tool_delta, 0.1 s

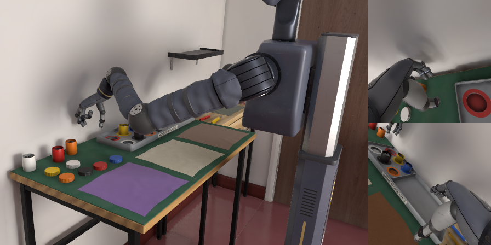R 63 419 1584, -29 96 2, -95 -29 7, 96, tips 15 -12 123, 21 106 124, 4 106 125, -13 107 122, -28 104 102. L -335 445 1303, 0 100 1, 99 0 -12, 52, tips 15 -14 124, 23 -80 125, 6 -80 125, -10 -41 66, -21 -39 59. Base. Camera 541, 2 31 95, 100 -5 0

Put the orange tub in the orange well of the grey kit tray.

R500500500t500500500 L472482500500500488499t500500500i500500500m500500500r500500500l500500500 B500500500
